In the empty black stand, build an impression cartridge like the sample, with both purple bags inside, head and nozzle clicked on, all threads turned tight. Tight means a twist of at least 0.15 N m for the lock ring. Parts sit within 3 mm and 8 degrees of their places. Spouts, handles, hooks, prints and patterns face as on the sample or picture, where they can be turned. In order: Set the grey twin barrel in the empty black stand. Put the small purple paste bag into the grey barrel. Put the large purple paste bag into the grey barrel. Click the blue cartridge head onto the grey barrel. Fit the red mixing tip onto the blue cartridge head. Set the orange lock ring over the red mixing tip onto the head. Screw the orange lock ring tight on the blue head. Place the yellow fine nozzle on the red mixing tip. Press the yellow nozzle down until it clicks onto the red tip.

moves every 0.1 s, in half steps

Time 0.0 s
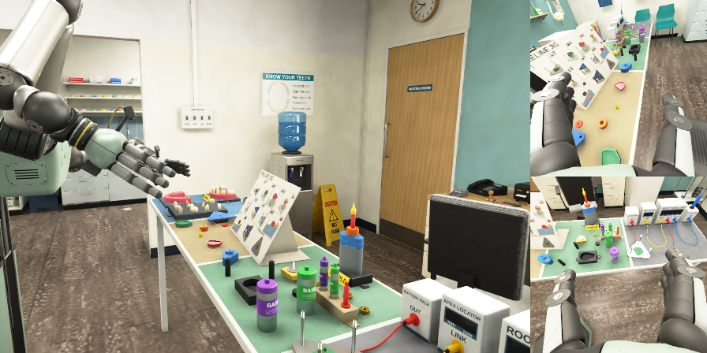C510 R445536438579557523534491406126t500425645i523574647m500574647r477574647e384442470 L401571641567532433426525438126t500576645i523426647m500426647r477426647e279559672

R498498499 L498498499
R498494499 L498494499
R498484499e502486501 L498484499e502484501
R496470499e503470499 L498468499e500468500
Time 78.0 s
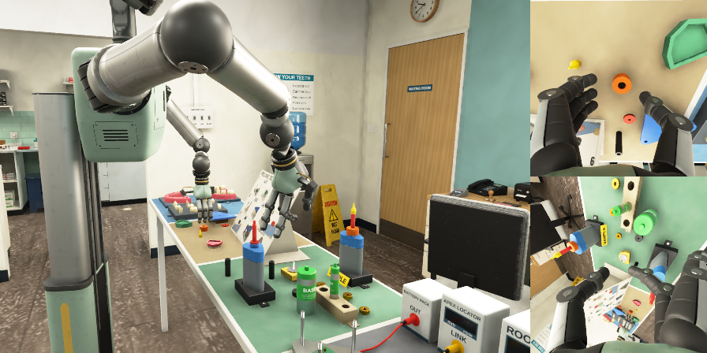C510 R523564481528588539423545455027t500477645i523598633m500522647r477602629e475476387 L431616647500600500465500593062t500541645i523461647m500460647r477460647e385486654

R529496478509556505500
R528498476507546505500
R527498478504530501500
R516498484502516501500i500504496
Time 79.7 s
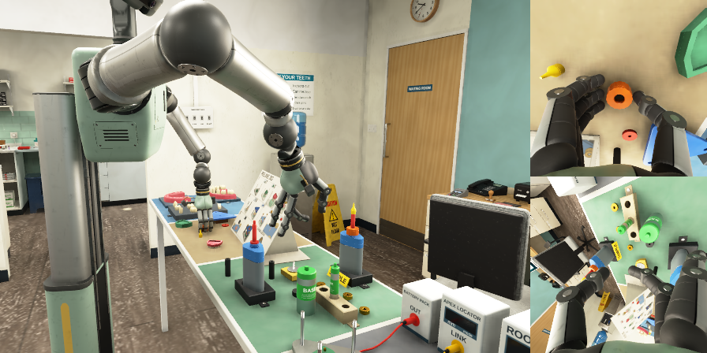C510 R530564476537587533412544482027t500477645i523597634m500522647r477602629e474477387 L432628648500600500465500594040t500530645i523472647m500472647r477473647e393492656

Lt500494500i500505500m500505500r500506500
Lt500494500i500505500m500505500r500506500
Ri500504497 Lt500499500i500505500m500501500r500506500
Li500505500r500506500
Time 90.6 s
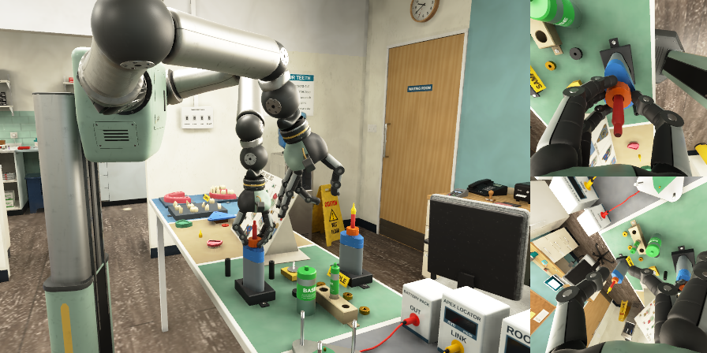C510 R532547451543587524410544502027t500477645i523603629m500522647r477602629e456476375 L493591500500600500401500484035t500526645i523489647m500474646r477491647e487468555

L497500501500486500500t500501500i500498500m500499500r500499500
L497500501498464499500t500503500i500496500m500497500r500497500
L497500501498438499500t500507499i500489500m500493500r500491499
L497498501500416500500t500511500i500483500m500490501r500483499
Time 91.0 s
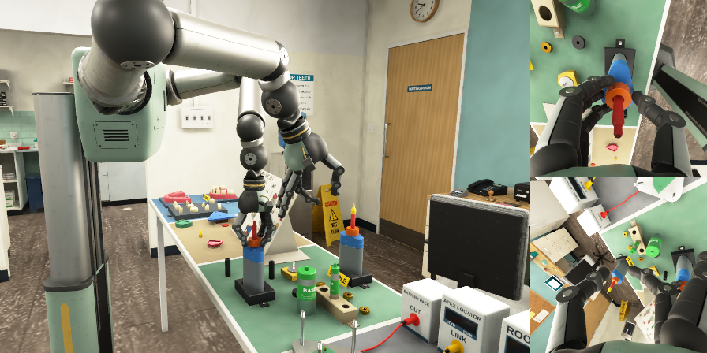C510 R532547451543587524410544502027t500477645i523603629m500522647r477602629e456476375 L493591500500600500412500452043t500530645i523483647m500470646r477485647e488471557

L499498502500402500500t500511500i500481500m500488501r500475498
L500498500498398499500t500506500m500492501r500482500
L499498502500400500500t500502500m500496500r500491500
L497498503500398500500t500499500m500500499r500499501
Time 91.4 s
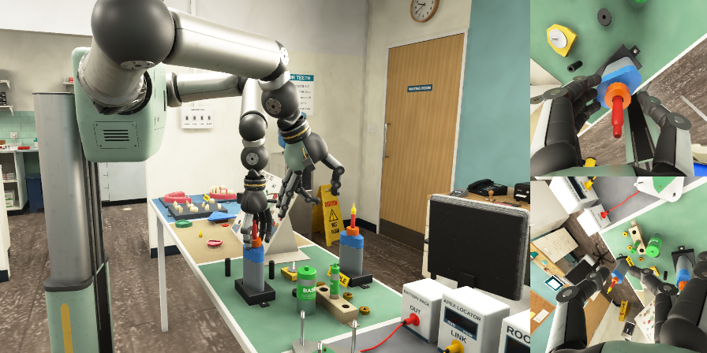C510 R532546451543587524410544502027t500477645i523603629m500522647r477602629e456476375 L493591500500600500469500405059t500538645i523467647m500461647r477466646e490478562

L497500501501396498500t500498500m500502500
L497500501501398498500m500503500
L499498502500398500500t500498500m500503500
L499498502498398499500m500503500
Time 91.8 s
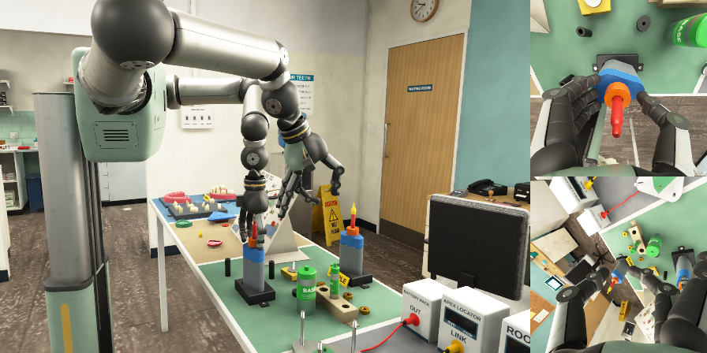C510 R532546451543587524410544502027t500477645i523603629m500522647r477602629e456476375 L494591500500600500544500410055t500536645i523466647m500463647r477466647e490485565

L497498501498398499500m500503500
L497498503500398500500m500503500
L497498503500398500500e501506498
L497498501500398500500e500494494
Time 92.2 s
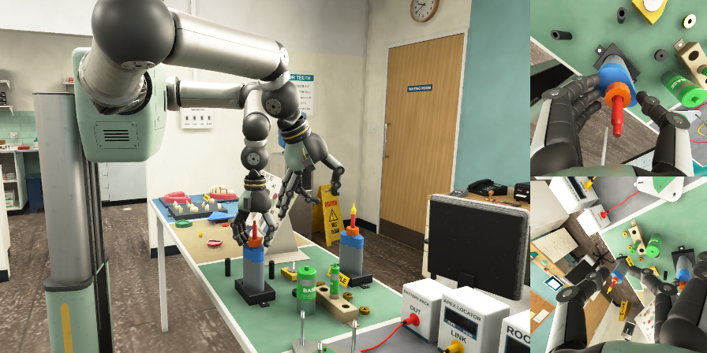C510 R532547451543587524410544502027t500477645i523603629m500522647r477602629e456476375 L494591501500600500594500466052t500536645i523466647m500466647r477466647e490490567

L497498501500398500500e500490494
L495500502500398500500
L497500503500398500500e500504500
L499498504498398499500e503496497
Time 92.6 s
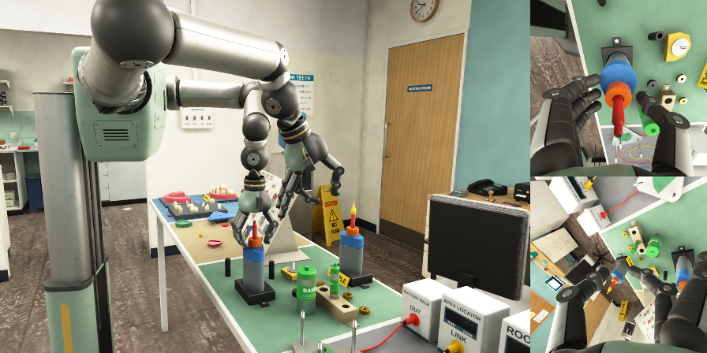C510 R532547451543587524410544502027t500477645i523603629m500522647r477602629e456476375 L494591501500600500592500540052t500536645i523466647m500466647r477466647e490490567

R497496503 L497496503499398497500e501498498
Re502498501 L495498502500398500500e499500496
L496500501500398500500
L497500501500398500500e500498494
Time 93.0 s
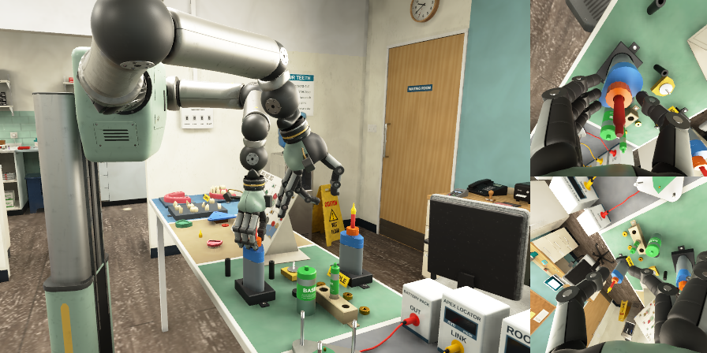C510 R532546451543587524410544502027t500477645i523603629m500522647r477602629e456476375 L493591500500600500539500592051t500536645i523466647m500466647r477466647e490490567

L497498501498398499500
L497498501498396499500e500496500
L495500502500396500500e499500496
L497496501500400500500e500492494
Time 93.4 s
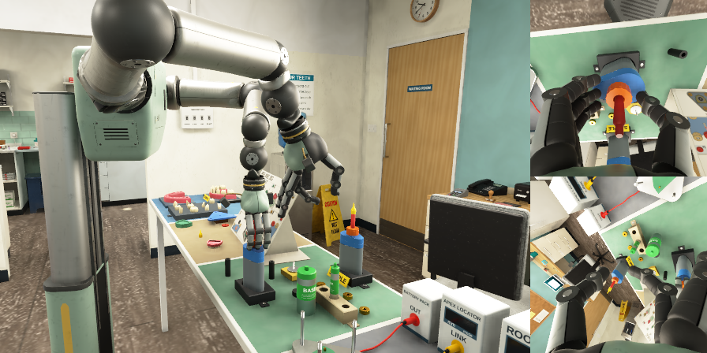C510 R532546451543587524410544502027t500477645i523603629m500522647r477602629e456475375 L493591500500600500464500593051t500536645i523466647m500466647r477466647e490490567

L497498501498400499500e501496498
L497500501498408499500
L499496502500424500500
L497498503500456500500
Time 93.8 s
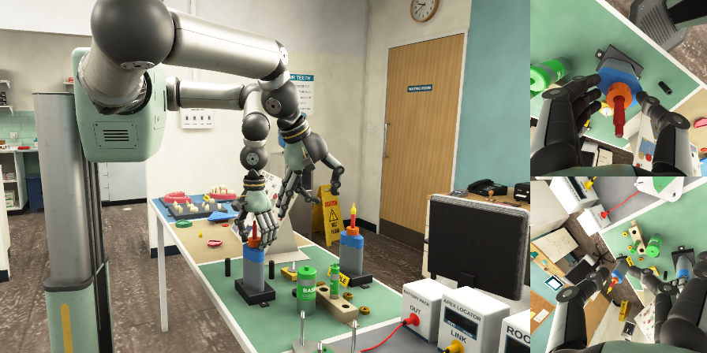C510 R532546451543587524410544502027t500477645i523603629m500522647r477602629e456476375 L493591500500600500417500556051t500536645i523466647m500466647r477466647e490491567

hold
hold
L497500501500500500500
hold
L497498501t500498500i500502500m500502500r500502500
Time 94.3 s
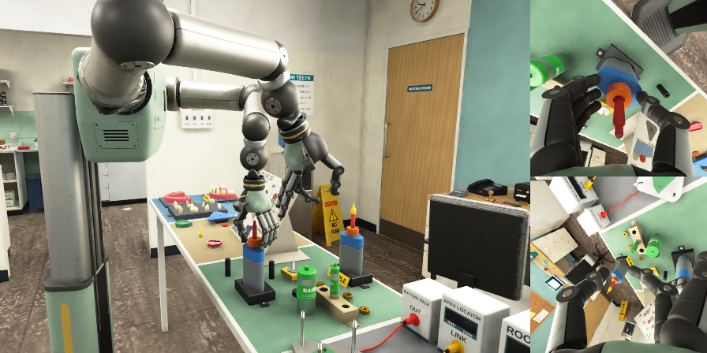C510 R532546451543587524410544502027t500477645i523603629m500522647r477602629e456476375 L493591500500600500415500553051t500535645i523466647m500466647r477466647e490492567

L499494504t500495500i500505500m500505500r500505500
L501492504500502500500t500495500m500505500r500505500
L501494504t500494500i500505500m500505500r500505500
L499498502500502500500t500494500i500505500m500505500r500505500
